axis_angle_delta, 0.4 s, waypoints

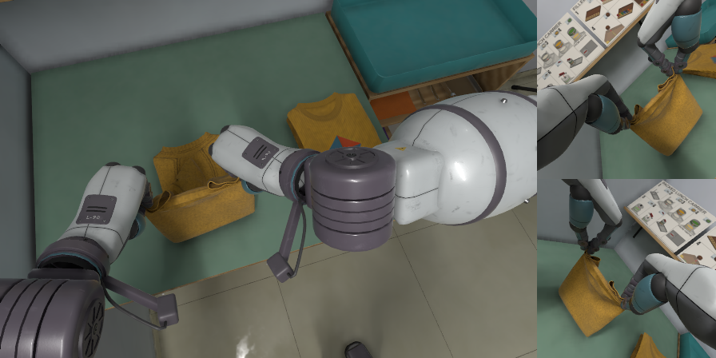R 636 93 237, 26 -1 -97, 91 35 24, 0, tips 19 48 154, 25 64 155, 6 62 154. L 658 255 239, 26 -2 -97, -85 46 -24, 0, tips 15 -51 153, 27 -65 155, 6 -63 155. Base. Camera 435 161 721, 32 -20 -93, -49 -87 2

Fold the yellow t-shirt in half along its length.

right position: -6.3 0.8 -1.1; rotation: -0.31 -0.95 0.00 0.9; thumb: 0.5 3.0 -1.2; index: 0.4 -2.1 -0.8; middle: 0.1 -0.7 -0.4
left position: -6.3 0.8 -1.2; rotation: 0.26 -0.95 -0.19 0.6; thumb: 0.9 -2.7 -1.0; index: 0.2 2.2 -0.9; middle: 0.1 0.9 -0.5
base: 0.0 0.0 0.0
